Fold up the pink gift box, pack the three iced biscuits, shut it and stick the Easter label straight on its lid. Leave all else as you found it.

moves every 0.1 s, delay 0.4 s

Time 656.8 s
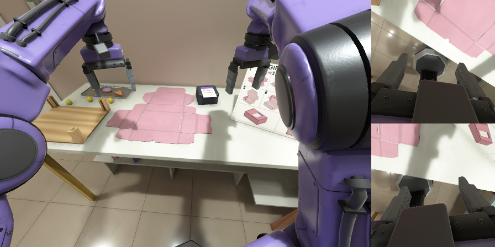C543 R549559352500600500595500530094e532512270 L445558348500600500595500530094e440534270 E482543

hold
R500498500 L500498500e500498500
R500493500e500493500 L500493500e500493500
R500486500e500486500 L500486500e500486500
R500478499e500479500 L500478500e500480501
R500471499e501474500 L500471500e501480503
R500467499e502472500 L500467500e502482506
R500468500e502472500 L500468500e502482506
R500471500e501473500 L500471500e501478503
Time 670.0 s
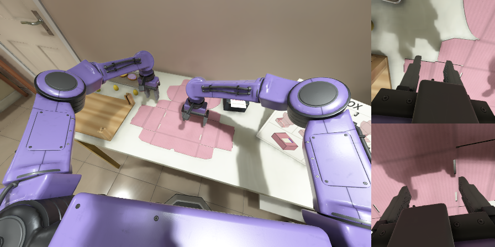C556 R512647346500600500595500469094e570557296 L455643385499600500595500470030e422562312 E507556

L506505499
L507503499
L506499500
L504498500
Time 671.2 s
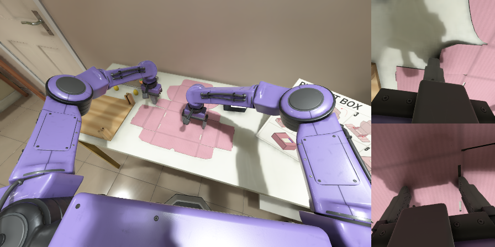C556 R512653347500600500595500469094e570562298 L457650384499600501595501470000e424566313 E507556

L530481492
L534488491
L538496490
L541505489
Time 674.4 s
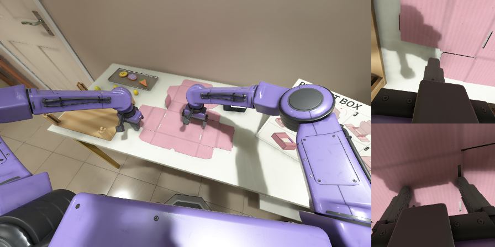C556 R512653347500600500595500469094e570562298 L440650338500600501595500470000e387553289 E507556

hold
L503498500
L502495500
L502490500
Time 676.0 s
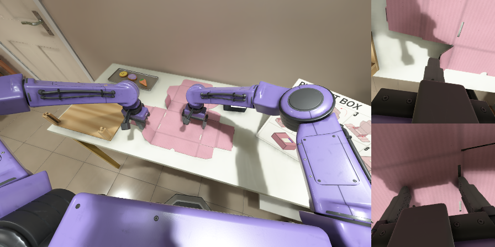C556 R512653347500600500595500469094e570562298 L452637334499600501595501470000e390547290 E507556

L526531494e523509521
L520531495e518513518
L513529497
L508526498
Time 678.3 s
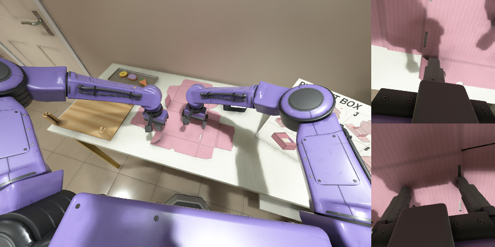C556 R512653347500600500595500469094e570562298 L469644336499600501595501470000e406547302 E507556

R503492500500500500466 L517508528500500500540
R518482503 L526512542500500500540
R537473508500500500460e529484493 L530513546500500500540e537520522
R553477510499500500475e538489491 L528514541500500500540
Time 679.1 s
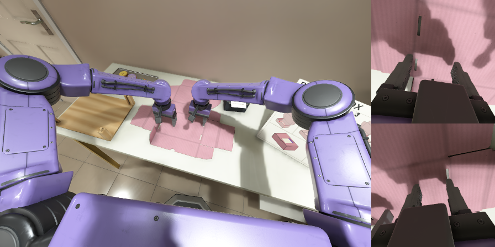C556 R520647348500600500595500469036e574558296 L478649349499600500595501470086e417550307 E507556

R550512510e523509492
R533520507e513514497 L499507500
R516525505
R501521503
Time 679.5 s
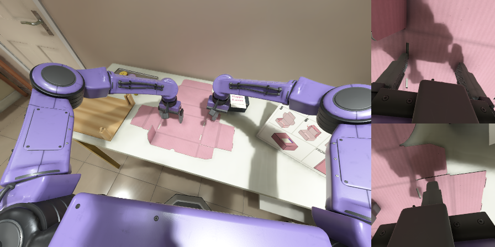C556 R541645352499600500595501469000e588558292 L483653356500600500595500469094e425557312 E507556

R495513503
R493505503
R493502503
hold
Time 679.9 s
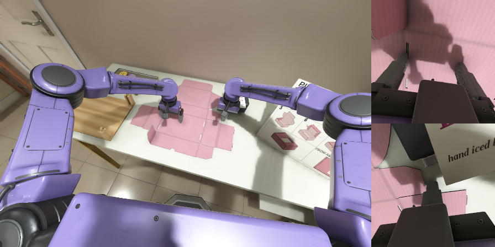C556 R552652354499600500595501469000e593562290 L483653357500600500595500469094e424558312 E507556

R497499503
R497495503500500500500
R497491503
R496485503
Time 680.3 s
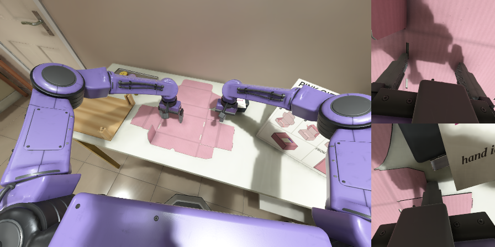C556 R550654355500600500595500469000e592563292 L483653357500600500595500470094e425558313 E507556

R494480502
R490475504
R486473505e496490500
R480474507
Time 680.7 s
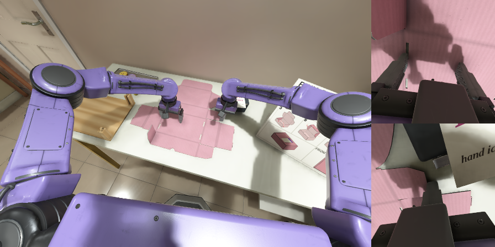C556 R550652355501600500595499469000e591562292 L483653357500600500595500470094e424558312 E507556

R475476508
R469482510
R465488512
R461497513
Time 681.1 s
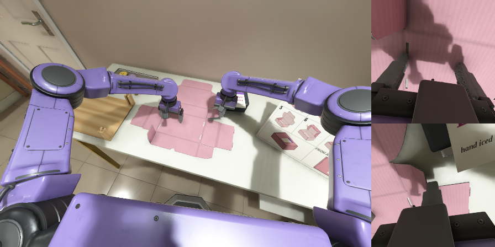C556 R547643356501600500595499469000e590558292 L483653357500600500595500470094e424558312 E507556

R459506514e465514511
R461515513
R466521511
R474528509
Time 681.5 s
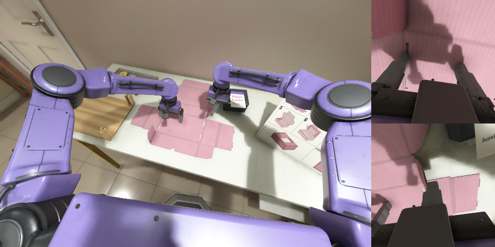C556 R537636359500600500595500469000e583556294 L483653357500600500595500470094e425558313 E507556

R481531507
R488530505
R492526504
R496519503
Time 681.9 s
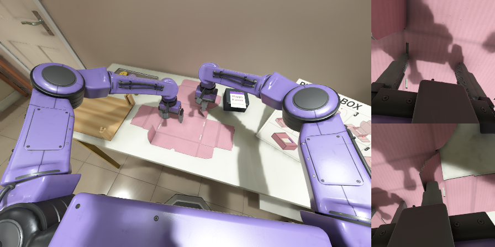C556 R524641363500600499595500469000e571562297 L483653357500600500595500470094e425558312 E507556

R499511502
R504498499
R508489495
R510482483e528477497
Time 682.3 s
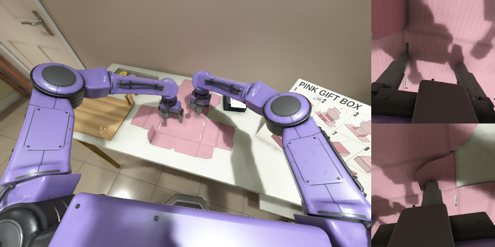C556 R519651365500600500595500469000e563569299 L483653357500600500595500470094e425558312 E507556

R509480471
R510487459
R513495453
R515501449e537475486
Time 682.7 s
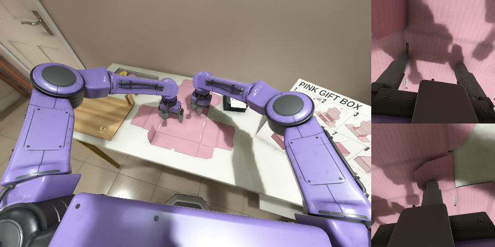C556 R521649363500600500595500469000e565568298 L483653356500600500595500470094e425558312 E507556

R516502448e535479485
R516502448e532483485
R516502449e529482484
R516502449e526483483
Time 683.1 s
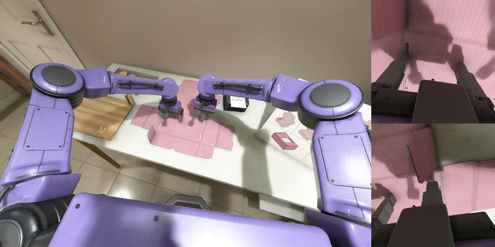C556 R524645349500600501595500469000e577557296 L483653357500600500595500470094e425558312 E507556

R516502449e525484482
R516502449e523486482
R516502451e520488483
R513502459e516491486
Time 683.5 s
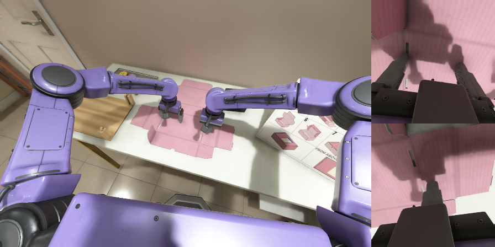C556 R529646331500600501595500469000e588550290 L483653357500600500595500470094e425558312 E507556

R509502470
R505501484
hold
hold
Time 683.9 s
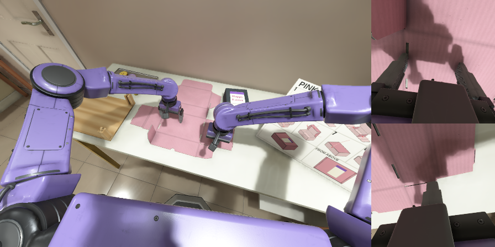C556 R535646313500600501595500469000e597545284 L483653357500600500595500470094e425558312 E507556

hold
hold
R500501501
R500502502
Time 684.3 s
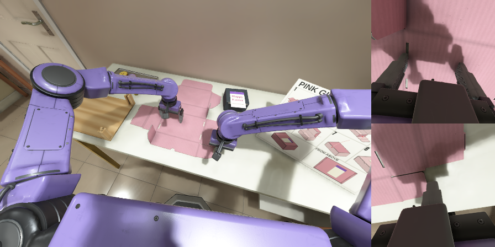C556 R537646307500600500595500469000e600543281 L483653357500600500595500470094e425558312 E507556

hold
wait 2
R500506501
R500511501
R500518501
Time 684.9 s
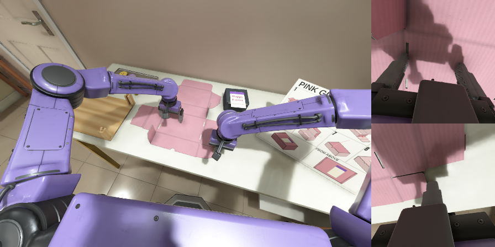C556 R537646307500600500595500469000e600543281 L483653357500600500595500470094e425558312 E507556

R500521502
R498518502
R496511503
R494505503e496505505
R493502503e496504504
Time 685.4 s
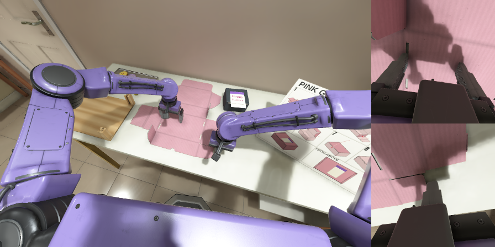C556 R537649307500600500595500469000e599545282 L483653357500600500595500470094e425558312 E507556

R494501503e497504503
R496500502
R496496502
R496492503
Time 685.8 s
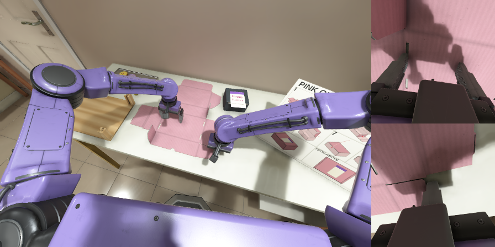C556 R536654308500600500595500469000e597547285 L483653357500600500595500470094e425558313 E507556

R496485503
R494480504
R491475505
R486473506e497488496
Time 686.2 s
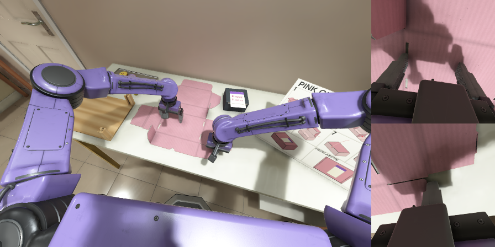C556 R534654308501600500595499469000e596547285 L483653357500600500595500470094e424558312 E507556

R480473508e492489499
R475476510e486491503
R469481512e479493507
R465488513e474497511
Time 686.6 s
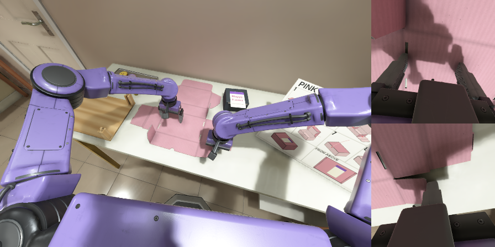C556 R533648308501600499595499469000e596544284 L483653357500600500595500469093e424558313 E507556

R462496513e469502514
R461503513e466506516
R462513513e465512517
R466521512e467516516
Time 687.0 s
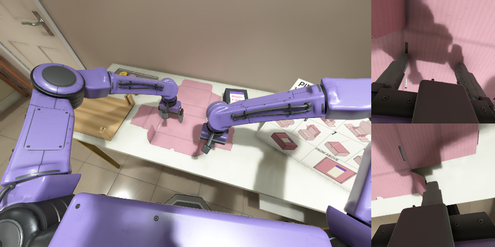C556 R526638311500600500595499469000e592540284 L483653357500600500595500469093e424558313 E507556

R474528509e472519514
R481530507e478520512
R488530504e484520510
R493526503
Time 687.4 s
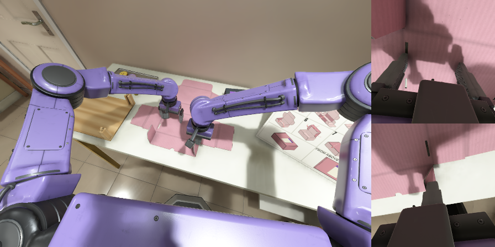C556 R513638315500600500595499469000e580542289 L483653357500600500595500469094e425558312 E507556

R497519502
R500510502
R503498501
R507487499500500500500
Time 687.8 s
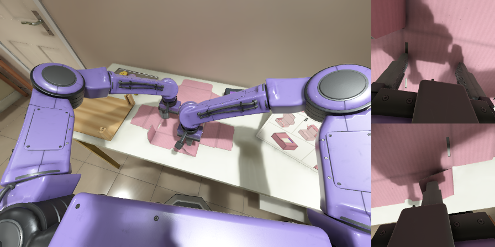C556 R505648317500600500595500469000e571548294 L483653357500600500595500469094e425558312 E507556

R514471494504500498500e514473488
R519459489509500497510e516459480
R520456481514500495500e511450474
R518461477517500495540e504450470
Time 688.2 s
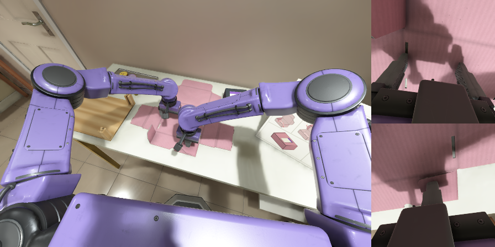C556 R504651318500600500595500469000e570550295 L483653357500600501595500469094e424558313 E507556

R514473478515500495500
R509485483511500496500
R505495491
R502499496502500499500
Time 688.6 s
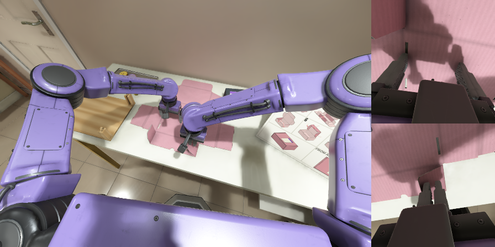C556 R509639314502600509595500469010e575538289 L483653357500600500595500469094e424558312 E507556

R501501500
hold
hold
hold
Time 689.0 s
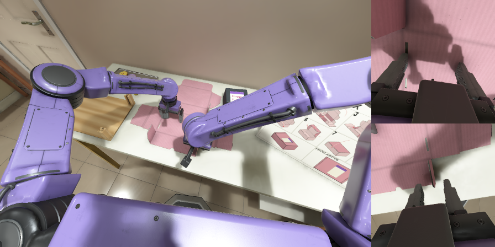C556 R513632307507597524595501469040e574527282 L483653357500600500595500469094e425558312 E507556

R500508503500500500495 L499508499
R501517506500500500484 L499509500
R503531510e491517515
R503540512500500500496e490524519
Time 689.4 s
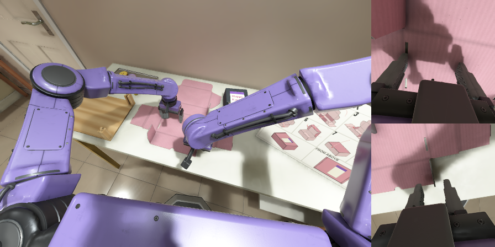C556 R513632306507597525595501469040e574526281 L483653357500600500595500469094e425558312 E507556

R504541512
R503533510
R502519507
R500509503
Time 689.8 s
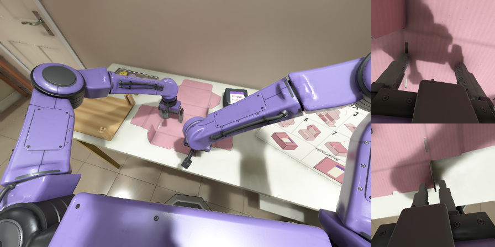C556 R514639308508597525595500469020e572529284 L483653357500600500595500469094e425558313 E507556

hold
R500501501500500500480
hold
hold
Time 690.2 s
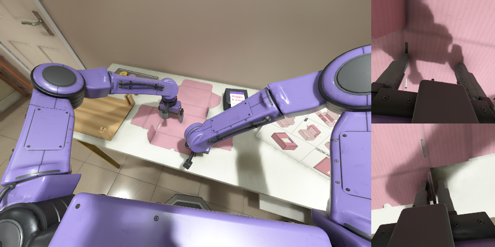C556 R515649311508597525595500469020e569536289 L483653357500600500595500469094e425558313 E507556

hold
R501500501499500500500
R501499502495500501500
R502497503490500502500
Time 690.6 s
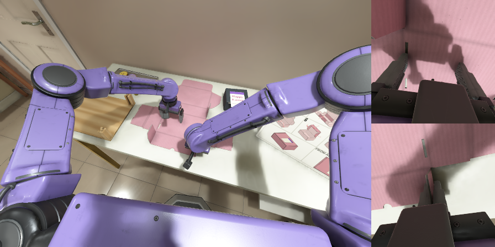C556 R515650311507597525595501469006e569536289 L483653357500600500595500470093e425558313 E507556

R502496504484500504500e528516504
R502495505480500506500e532522504
R502495506478500507500e531527505
R502495506477501507500e525528505
R502495507477501507500
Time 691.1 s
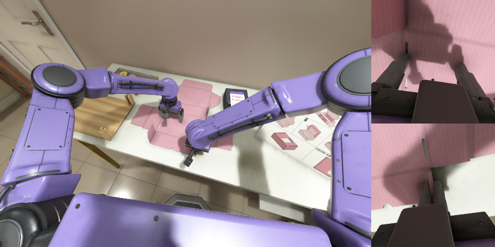C556 R515649312505598518595500470006e571537289 L483653357500600500595500470093e425558313 E507556

R502496507477501507500
R502496508477501507500
R502497508477501507500
R501498509477500507500e496530508
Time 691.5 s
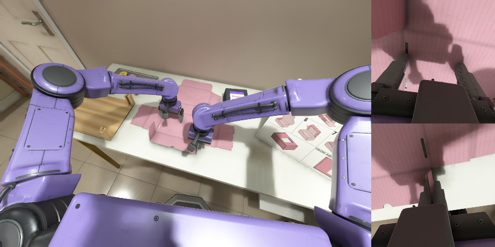C556 R515647313497600492595500470006e582546291 L483653357500600500595500470094e425558313 E507556

R501498509478500506500e492529508 L498509500
R501500507485500504500
R500501504493501502534
hold
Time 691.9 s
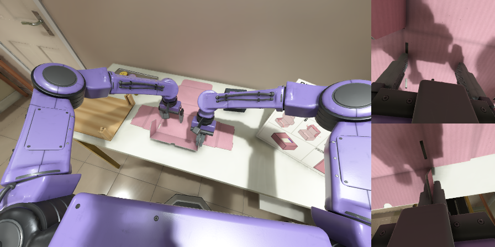C556 R516645315488593464595500470006e585555293 L483653357500600500595500470094e425558313 E507556

hold
hold
R500499501500499500504
R498490497503493500500
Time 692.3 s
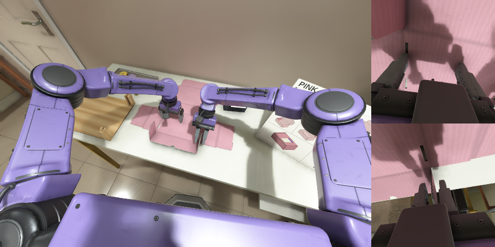C556 R517644317484585449595500470038e583563295 L483653357500600500595500470094e425558313 E507556

R496479491506486500500
R494467485508480500500
R493463482509478500500e501472493
R489466482509478501500
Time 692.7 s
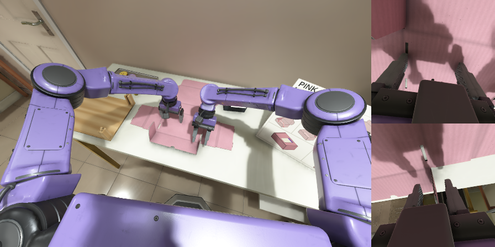C556 R517644317484585449595500470044e583563295 L483653357500600500595500470094e425558313 E507556

R486475483509478501500
R479485488508479501500
R473493493508479500506
R469501499508479501500e470500507
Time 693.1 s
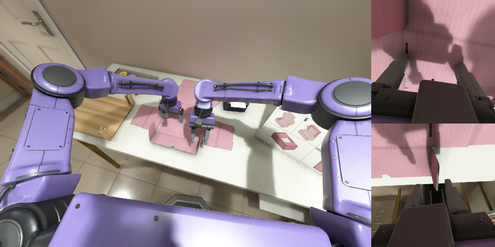C556 R515633311495590456600502493044e583554294 L483653357500600500595500470094e425558313 E507556

R467506503509478501504e468506508
R471512506509478501500
R476515507509478501504
R484518507509479501500
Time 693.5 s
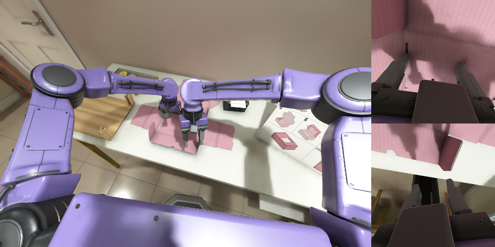C556 R507627307505594466598502519050e578548293 L483653357500600500595500470094e425558313 E507556

R489519507509479501500
R494521507509479501500e495511503
R496521507509479501500e497512503
R497521507509479501500e500513503
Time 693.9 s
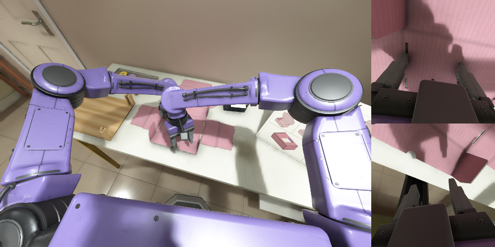C556 R497631308511597479589499545058e568551295 L483653357500600500595500470094e425558313 E507556

R498520506509478501500e500513503
R499520506509478501500
R500519506509478501500
R500519506509479501500
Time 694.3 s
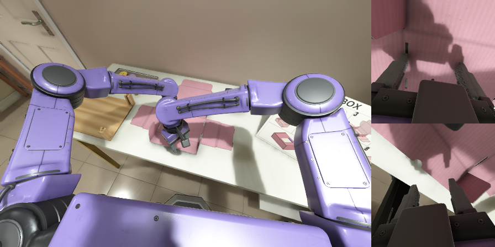C556 R495638310514599493575494566058e564554297 L483653357500600500595500470094e425558313 E507556

R501518505509479501500
R501515506509479501500e508509501
R501511506508480501500e509509501
R501507505506486500500e507508501
